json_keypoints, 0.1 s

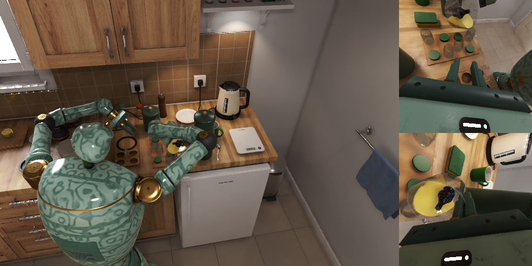R 543 -258 162, 63 -42 -66, 53 -38 75, 3. L 523 1 162, -14 -77 -62, -99 14 5, 27. Base. Camera -591 -523 1215, 74 10 -67, 16 -99 2
{"right": {"points": [467.3, -208.1, 240.6, 536.6, -253.7, 153.0, 549.1, -262.6, 170.6]}, "left": {"points": [539.5, 93.8, 236.4, 499.9, 4.6, 162.7, 545.9, -1.8, 160.5]}, "base": [0.0, 0.0, 0.000]}

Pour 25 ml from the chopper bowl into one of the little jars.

{"right": {"points": [459.5, -202.3, 239.7, 533.2, -250.9, 157.9, 543.3, -258.1, 173.6]}, "left": {"points": [539.3, 94.0, 236.5, 499.8, 4.9, 162.8, 545.8, -1.6, 160.6]}, "base": [-0.1, -0.3, 0.000]}
